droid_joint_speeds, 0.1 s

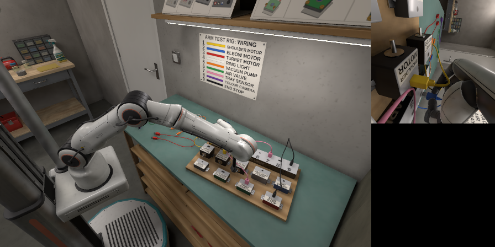R joints 36 50 72 28 109 133, 726 -172 84, 76 40 -52, -45 89 4, 1, tips 24 51 154, 26 81 155, 9 64 89, -14 60 80, -31 60 72. Torso joints 504. Base. Camera 189 -719 731, 38 70 -60, 85 -52 -7

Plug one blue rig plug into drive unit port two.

[0.00, 0.04, -0.04, 0.00, 0.00, 0.00, 1.00, 0.000, 0.000, 0.000, 0.000, 0.000, 0.000, 0.000, 0.000, 0.000, 0.000, 0.000, 0.000, 0.000, 0.000, 0.000, 0.000, 0.000, 0.000, 0.00]
